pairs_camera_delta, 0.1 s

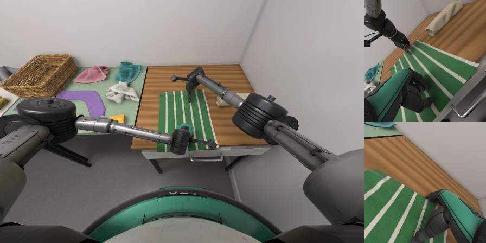R 43 -171 764, 0 61 79, -3 -79 61, 96, tips 15 -12 123, 21 106 124, 4 106 125, -13 107 122, -27 101 104. L 26 87 588, 0 56 83, -17 81 -56, 22, tips 15 -27 125, 21 -64 126, 4 -65 125, -12 -65 122, -28 -67 109. Base. Head 0 52. Camera 1349, 0 -57 -82

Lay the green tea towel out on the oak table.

R: position x=+1 y=+2 z=+1 rotation rx=-0.6 ry=+0.0 rz=+0.1 thumb thumb_x=+0 thumb_y=+0 thumb_z=+0 index index_x=+0 index_y=+0 index_z=+1 middle middle_x=+0 middle_y=-1 middle_z=+0 ring ring_x=+0 ring_y=+0 ring_z=+0 little little_x=-1 little_y=+3 little_z=-2 | L: position x=+0 y=+1 z=+2 rotation rx=-0.1 ry=+0.0 rz=+0.0 grip=-1 thumb thumb_x=+0 thumb_y=-1 thumb_z=+0 index index_x=+0 index_y=-1 index_z=-1 middle middle_x=+0 middle_y=+0 middle_z=+0 ring ring_x=+0 ring_y=+0 ring_z=+0 little little_x=+0 little_y=+0 little_z=+0 | base forward=+0 left=+0 turn_left=+0.0
